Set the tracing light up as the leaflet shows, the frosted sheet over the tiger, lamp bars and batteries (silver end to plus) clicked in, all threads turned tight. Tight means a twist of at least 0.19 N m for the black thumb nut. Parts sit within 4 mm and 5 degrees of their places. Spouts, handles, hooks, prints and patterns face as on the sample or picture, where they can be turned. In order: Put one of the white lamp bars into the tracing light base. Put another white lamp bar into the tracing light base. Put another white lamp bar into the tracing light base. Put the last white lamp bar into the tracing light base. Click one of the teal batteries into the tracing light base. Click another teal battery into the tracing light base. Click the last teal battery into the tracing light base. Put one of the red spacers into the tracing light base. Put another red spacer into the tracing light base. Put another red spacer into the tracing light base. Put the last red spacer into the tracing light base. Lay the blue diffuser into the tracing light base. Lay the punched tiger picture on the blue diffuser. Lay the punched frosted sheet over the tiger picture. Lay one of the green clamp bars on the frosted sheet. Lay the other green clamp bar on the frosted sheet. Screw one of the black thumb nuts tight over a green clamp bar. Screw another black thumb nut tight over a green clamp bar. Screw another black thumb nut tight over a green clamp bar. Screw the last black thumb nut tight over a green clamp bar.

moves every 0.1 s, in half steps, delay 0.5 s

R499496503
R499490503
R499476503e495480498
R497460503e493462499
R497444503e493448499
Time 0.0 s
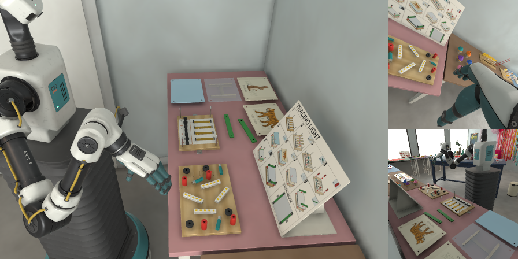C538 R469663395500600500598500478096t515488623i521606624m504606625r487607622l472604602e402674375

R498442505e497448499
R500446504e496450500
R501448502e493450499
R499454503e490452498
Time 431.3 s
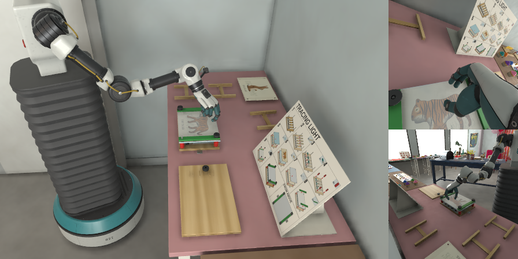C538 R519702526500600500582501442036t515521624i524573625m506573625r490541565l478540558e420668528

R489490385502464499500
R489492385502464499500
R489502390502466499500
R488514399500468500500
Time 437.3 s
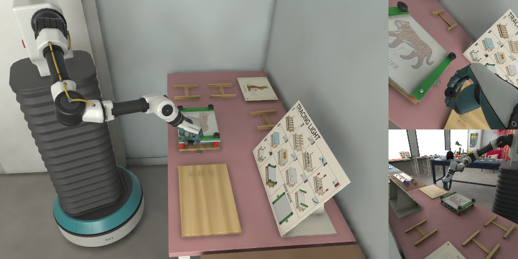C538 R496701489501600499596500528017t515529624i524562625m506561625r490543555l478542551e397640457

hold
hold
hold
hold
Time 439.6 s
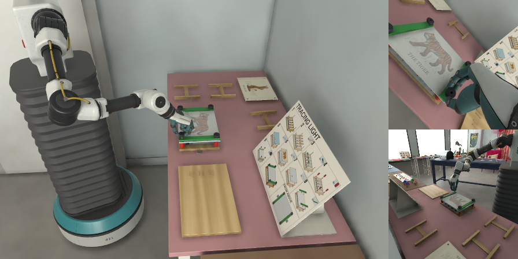C538 R489703498500600500594500534017t514529624i524562625m506561625r490543555l478542550e394641456

Rt501512497m500495498
Rt501511497
hold
R497498503500510500500t502512497i498492498m499494498
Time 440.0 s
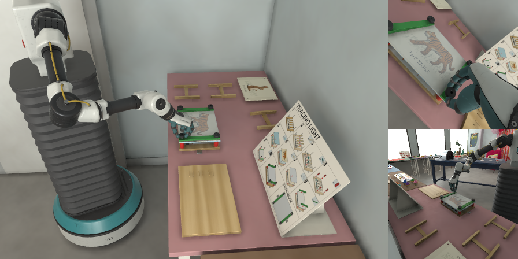C538 R489705498500600500594500534018t514529624i524562625m507562625r490543555l478542550e393644458

R497498503500528500500t502515496i498490497m499493497
R497498503498558501500t502514496i498491497m500494497
R498498501498590501500t503516495i498490496m500493497
R498498501500614500500t503518495i498489496m500491497
R499498503499622498500t503519494i498488496
R497498503498626501500
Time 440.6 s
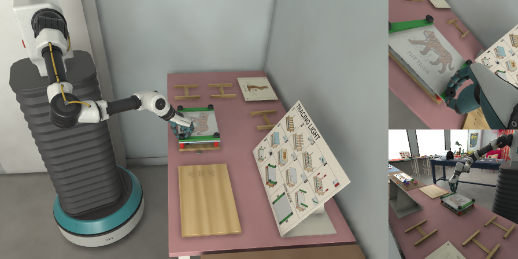C538 R489705498500600500596500527018t514529624i524562626m506562625r490543555l478542550e393646459

R497498503498626501500
R497496503498616501500
R498496505498600501500
R497496503498576501500
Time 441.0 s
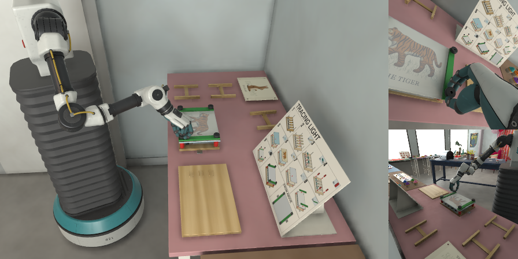C538 R489705498500600500592500461017t515529624i524562625m507562625r490543555l478542550e391668479

R497496503498554501500
R497496503498532501500
hold
hold
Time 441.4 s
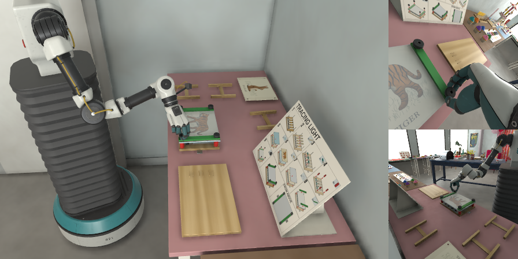C538 R489705498500600500539500408017t515530624i524562625m507562626r490543555l478542550e402676505

hold
R479498485502496499500t502509497i499494498m500495498
R466498471502492499500t499500500i500499500m500499500
R492498471501490502500t498499500i500502500m500503500
